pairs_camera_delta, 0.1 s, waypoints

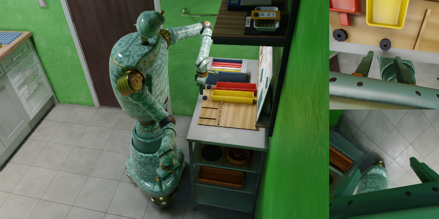R 26 365 1506, 10 75 65, -76 48 -44, 110. L 249 -126 1912, 11 75 65, -34 64 -69, 47. Base. Camera 1255, -10 -75 -65

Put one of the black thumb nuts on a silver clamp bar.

R: position x=+0 y=+0 z=-1 rotation rx=-0.2 ry=-0.4 rz=-0.3 | L: position x=+15 y=+24 z=+15 rotation rx=-0.2 ry=+0.4 rz=+0.0 | base forward=+0 left=-1 turn_left=+0.0
